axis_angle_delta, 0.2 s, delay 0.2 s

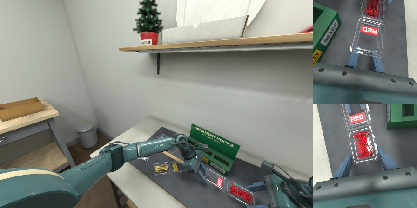R 456 -188 68, 9 49 -87, 98 -18 0, 67. L 482 -37 36, -13 -70 -70, -98 18 0, 28. Base. Camera 112 40 548, 82 40 -41, 44 -90 0

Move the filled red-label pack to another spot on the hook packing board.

right position: 0.0 0.0 -3.0; gripper: 6.4
left position: -0.2 -1.2 3.1
base: 0.0 0.0 0.0
